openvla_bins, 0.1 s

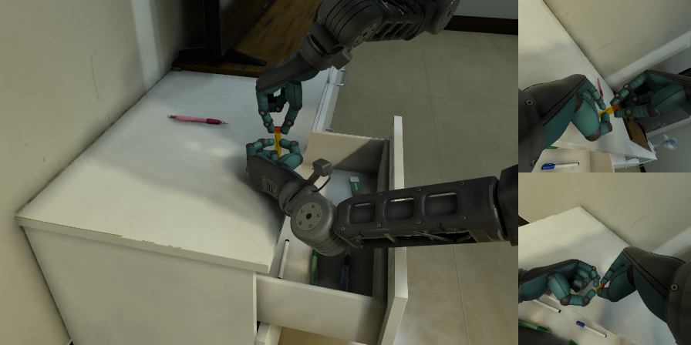R 33 -83 776, 0 81 58, -97 -13 18, 1, tips 15 35 125, 16 57 126, 6 44 68, -10 41 60. L 33 -59 797, 22 -61 76, 97 6 -24, 1, tips 18 -34 107, 19 -56 108, 7 -44 67, -10 -41 60. Camera 918, 0 -81 -58

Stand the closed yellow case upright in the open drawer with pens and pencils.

128 128 128 128 128 128 0 128 128 128 128 128 128 128 128 128 128 128 128 128 128 128 128 128 128 9 128 130 128 128 126 128 128 128 128 128 128 128
